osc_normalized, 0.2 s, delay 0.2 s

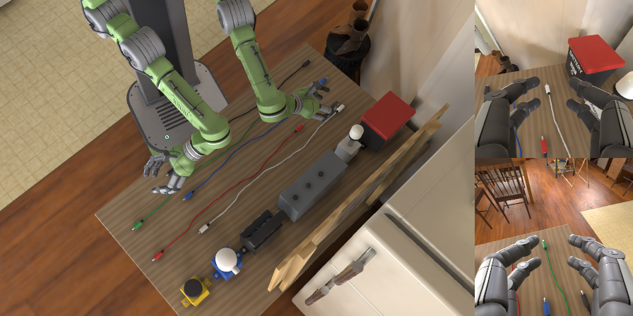R 625 -252 182, 0 -83 -56, -100 0 0, 40, tips 18 -28 147, 18 28 146, -18 28 146, -18 -28 146. L 625 340 181, 0 83 -56, 100 0 0, 40, tips 18 28 147, 18 -28 147, -18 -28 147, -18 28 147. Base. Camera 1148 -227 1469, -34 16 -92, 46 89 -2

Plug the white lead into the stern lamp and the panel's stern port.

[0.001, -0.009, -0.002, 0.004, 0.002, 0.000, 0.37, 0.000, 0.000, 0.000, 0.000, 0.000, 0.000, 0.000, 0.000, 0.000, 0.000, 0.000, 0.000, 0.001, -0.010, 0.004, 0.004, 0.002, 0.000, 0.36, 0.000, 0.000, 0.000, 0.000, 0.000, 0.000, 0.000, 0.000, 0.000, 0.000, 0.000, 0.000, 0.182, -0.191, 0.153]
